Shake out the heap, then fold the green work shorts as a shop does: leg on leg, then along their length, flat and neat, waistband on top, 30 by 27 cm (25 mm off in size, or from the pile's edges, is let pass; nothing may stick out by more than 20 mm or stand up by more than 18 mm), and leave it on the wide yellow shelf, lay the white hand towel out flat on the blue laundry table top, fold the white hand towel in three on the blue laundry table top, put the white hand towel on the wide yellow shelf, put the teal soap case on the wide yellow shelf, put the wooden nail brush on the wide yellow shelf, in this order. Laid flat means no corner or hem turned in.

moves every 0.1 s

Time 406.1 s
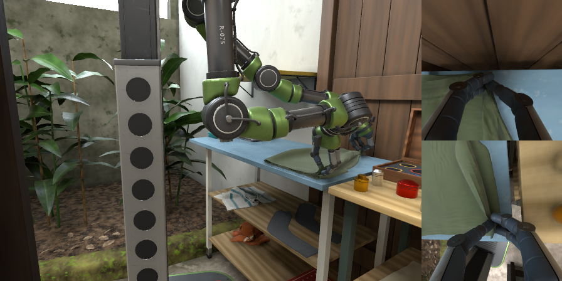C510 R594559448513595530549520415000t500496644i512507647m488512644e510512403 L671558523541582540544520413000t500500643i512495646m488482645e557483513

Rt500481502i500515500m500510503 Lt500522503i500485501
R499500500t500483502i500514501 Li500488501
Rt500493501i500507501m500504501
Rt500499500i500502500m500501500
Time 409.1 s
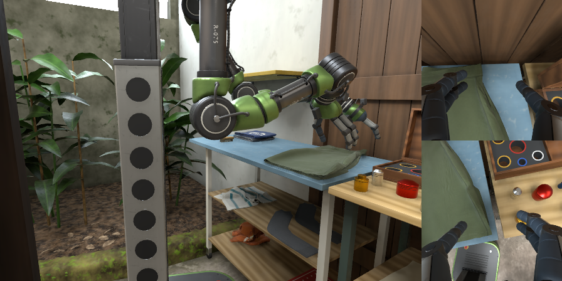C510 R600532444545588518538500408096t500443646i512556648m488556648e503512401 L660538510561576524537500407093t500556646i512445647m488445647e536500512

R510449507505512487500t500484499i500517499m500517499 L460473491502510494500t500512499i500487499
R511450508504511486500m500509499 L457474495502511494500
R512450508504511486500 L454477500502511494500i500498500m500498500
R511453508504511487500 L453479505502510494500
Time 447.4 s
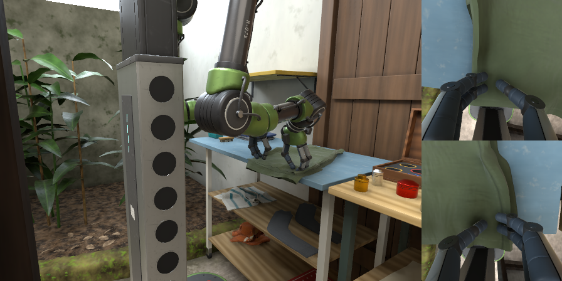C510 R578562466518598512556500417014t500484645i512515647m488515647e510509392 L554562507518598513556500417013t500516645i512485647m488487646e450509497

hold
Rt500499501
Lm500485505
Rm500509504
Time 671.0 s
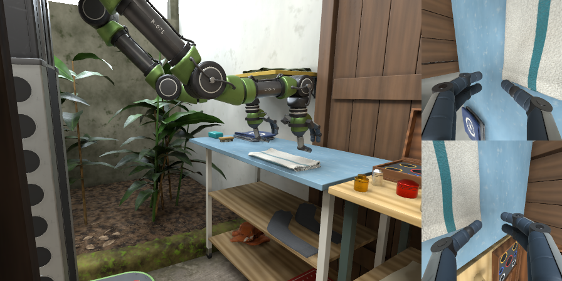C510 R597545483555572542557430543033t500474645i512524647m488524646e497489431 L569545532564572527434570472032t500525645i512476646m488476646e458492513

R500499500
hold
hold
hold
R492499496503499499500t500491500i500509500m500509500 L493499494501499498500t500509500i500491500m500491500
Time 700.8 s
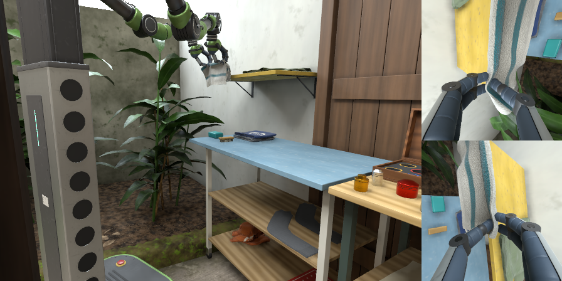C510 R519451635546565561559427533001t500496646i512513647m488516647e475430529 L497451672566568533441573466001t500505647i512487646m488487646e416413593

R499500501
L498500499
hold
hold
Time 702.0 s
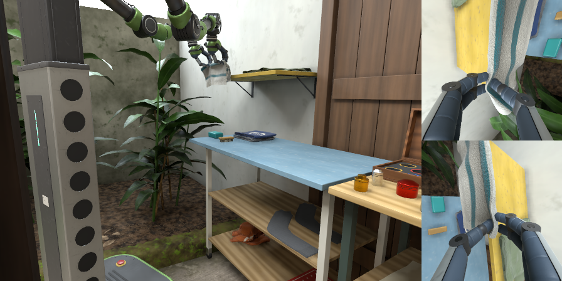C510 R518452635546565561559427533001t500496646i512513647m488516647e475430529 L497452673566568532441573465001t500505647i512487646m488487646e416413593

hold
L499499498
hold
hold
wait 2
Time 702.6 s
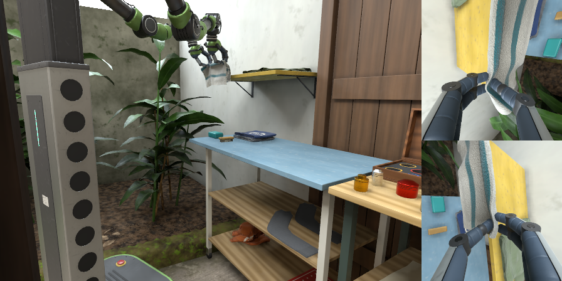C510 R518452635546565561559427533001t500496646i512513647m488516647e475430529 L496452672566568532441573466001t500505647i512487646m488487646e416413593

B504499500
B510496500
B517492500
B524489500
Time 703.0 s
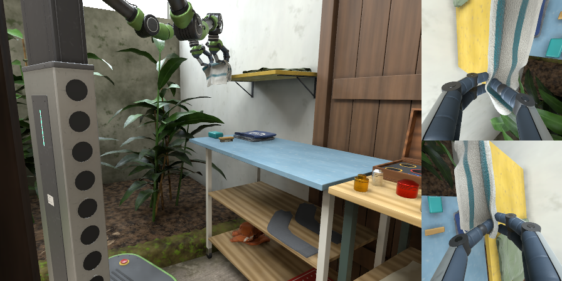C510 R522451638546565561559427533001t500496646i512513647m488516647e479429532 L500451675566568532442574466001t500505647i512487646m488487646e420412595

B531486500
B536484500
B540482500
B543481501
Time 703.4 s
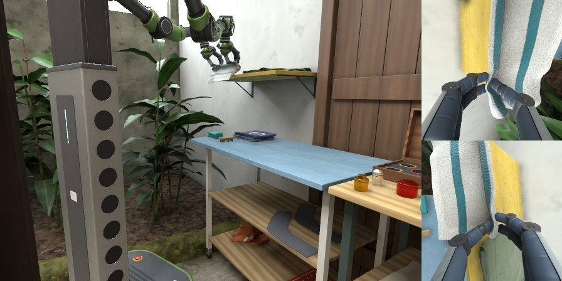C510 R539452647546565561560427533001t500496646i512513647m488516647e493429539 L517452684566568532441573465001t500505647i512487646m488487646e434412603

B545480501
B546479500
B546479500
B544480500
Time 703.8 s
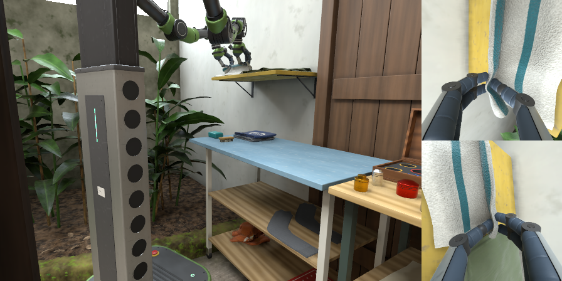C510 R557452657546565561559427534001t500496646i512513647m488516647e512430549 L535452694566568533442573465001t500505647i512487646m488487646e453413613

B542481500
B539483500
B534485501
B528487500
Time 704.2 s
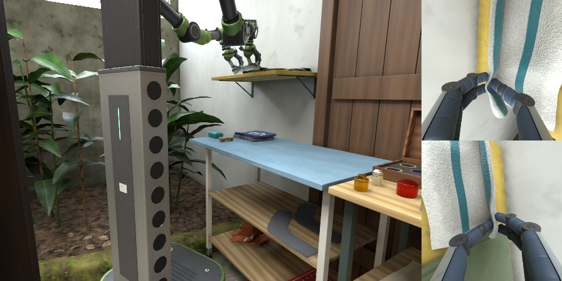C510 R573452665546565561560427534001t500496646i512513647m488516647e528430558 L551452702566568533441573465001t500505647i512487646m488487646e469413621

B522490500
B515493500
B508496500
hold
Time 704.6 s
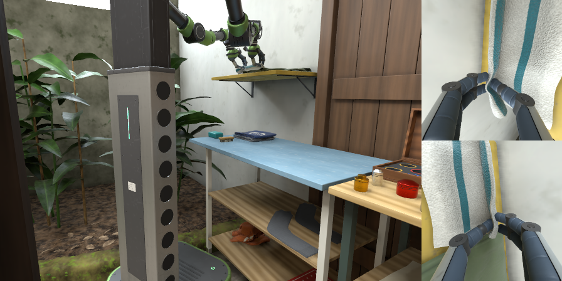C510 R579452668546565561559427534001t500496646i512513647m488516647e535430562 L557452705566568533441573465001t500505647i512487646m488487646e476413625

hold
hold
hold
hold
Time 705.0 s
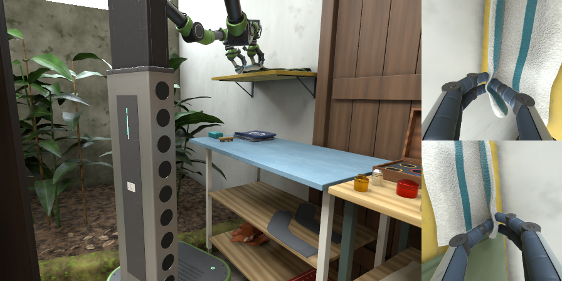C510 R577451668546565561559427533001t500496646i512513647m488516647e535430562 L556451705566568533442573465001t500505647i512487646m488487646e476413625

hold
hold
hold
hold
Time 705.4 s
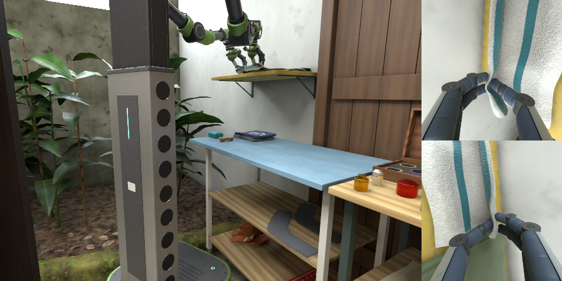C510 R578452668546565561559427534001t500496646i512513647m488516647e535430562 L556452705566568532441573465001t500505647i512487646m488487646e476413625

hold
hold
hold
R502501499 L502500499
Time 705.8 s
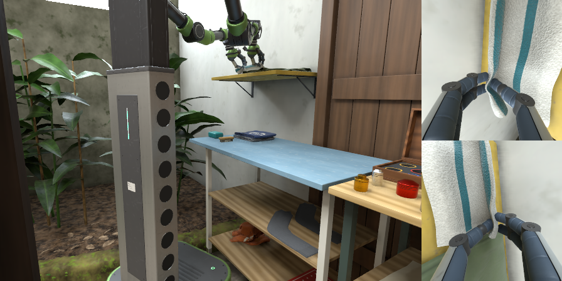C510 R578452668546565561559427534001t500496646i512513647m488516647e535430562 L556452705566568533442573465001t500505647i512487646m488487646e476413625

R504502500 L504502499
R507504500501500499500 L507504500501500499500
R508506501 L508506501
R508509501501501498500 L508509502501501499500
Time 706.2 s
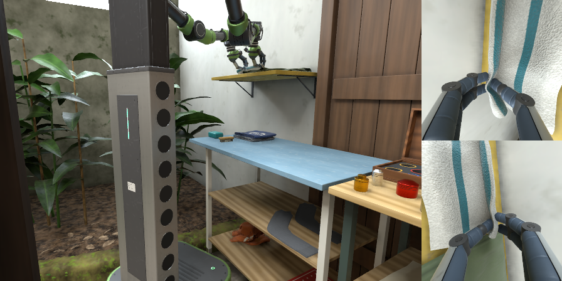C510 R580454669546564561559426533001t500496646i512513647m488516647e536429562 L559454706566567533442574466001t500505647i512487646m488487646e477410626

R508510502 L507510502501501499500
R506509502 L505509501501500498500
R504508501501500499500 L503507500
hold
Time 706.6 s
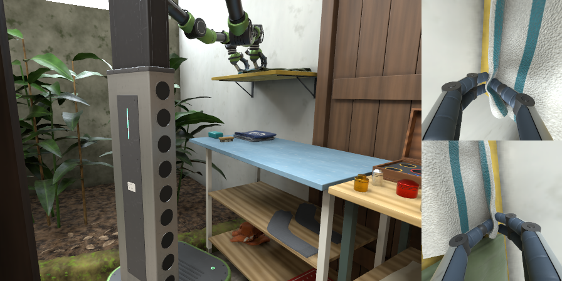C510 R583457670548563561558425532001t500496646i512513647m488516647e536429562 L561457707568566533443575467001t500505647i512487646m488487646e478407627

hold
R500499498
hold
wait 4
L498498496
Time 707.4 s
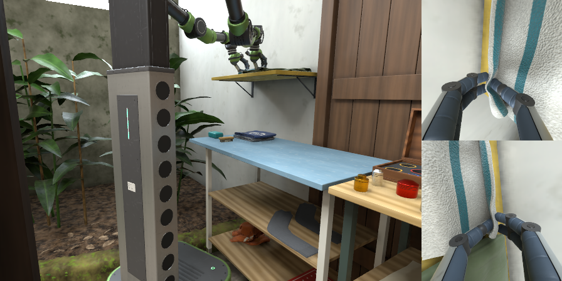C510 R583457670548563562558425532001t500496646i512513647m488516647e536429562 L561457707568566533443575467001t500505647i512487646m488487646e478407627

hold
hold
hold
hold
R500498498t500522486i500481491m500482492 L499498498t500477485i500515493m500516493
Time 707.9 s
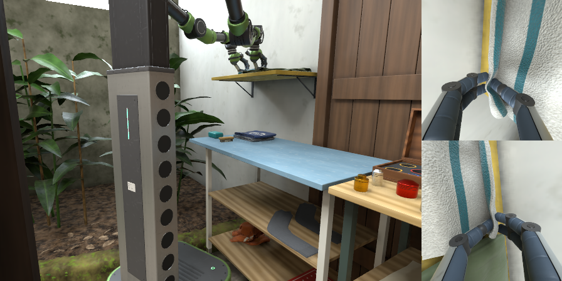C510 R583457670548563562558425532001t500496646i512513647m488516647e536429562 L561457707568566533443575467001t500505647i512487646m488487646e478407626

R500497498t500502495i500496497m500496497 L499497498t500497495i500502498m500502498
R500496499500500499500t500481499i500513499m500512500 L500496498t500519498i500486500m500486500
R500496499t500475500i500520500m500518500 L500496498501500499500t500525499i500480501m500480501
R500496499t500471500i500522500m500520501 L500495498t500528500i500479501m500479501
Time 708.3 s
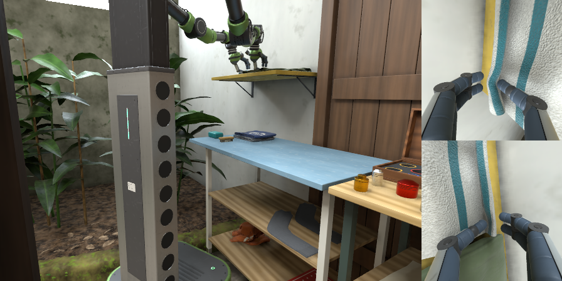C510 R583456670548562561557424532030t500478645i512525647m488526646e536429562 L562456707568565534444576467032t500523645i512474647m488474646e478407627

R501496499t500481500i500513500m500511500 L499496497t500518500i500488500m500488500
R501496499t500492500i500505500m500504500 L499496497t500507500i500496500m500496500
R501496498501500499500 L499496497
R500496498i500499500 L500496498
